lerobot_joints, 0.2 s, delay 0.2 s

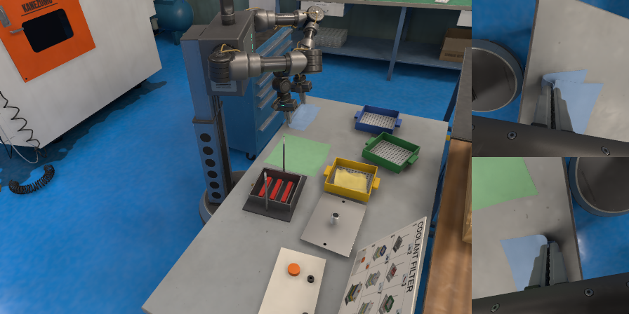R joints 85 -19 -122 112 -73 -21 -30, 319 15 28, 19 -6 -98, -93 30 -20, 2. L joints 85 31 -125 128 -57 -36 72, 383 214 28, 19 -6 -98, 93 -30 20, 2. Torso joints 796. Base. Camera 448 -1468 1041, -22 74 -64, 97 21 -9
{"right_j1.pos": 85.3, "right_j2.pos": -19.3, "right_j3.pos": -122.2, "right_j4.pos": 112.4, "right_j5.pos": -73.2, "right_j6.pos": -21.3, "right_j7.pos": -29.6, "right_grip.pos": 2, "left_j1.pos": 85.5, "left_j2.pos": 30.9, "left_j3.pos": -125.2, "left_j4.pos": 128.4, "left_j5.pos": -57.3, "left_j6.pos": -36.4, "left_j7.pos": 72.1, "left_grip.pos": 2, "t1.pos": 795.7, "forward.pos": 0.0, "left.pos": 0.0, "turn_left.pos": 0.0}

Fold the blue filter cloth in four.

{"right_j1.pos": 89.8, "right_j2.pos": -12.0, "right_j3.pos": -117.6, "right_j4.pos": 113.4, "right_j5.pos": -70.5, "right_j6.pos": -15.3, "right_j7.pos": -37.8, "right_grip.pos": 0, "left_j1.pos": 91.9, "left_j2.pos": 28.8, "left_j3.pos": -123.7, "left_j4.pos": 124.9, "left_j5.pos": -58.9, "left_j6.pos": -23.7, "left_j7.pos": 72.5, "left_grip.pos": 0, "t1.pos": 798.3, "forward.pos": 0.0, "left.pos": 0.0, "turn_left.pos": 0.0}
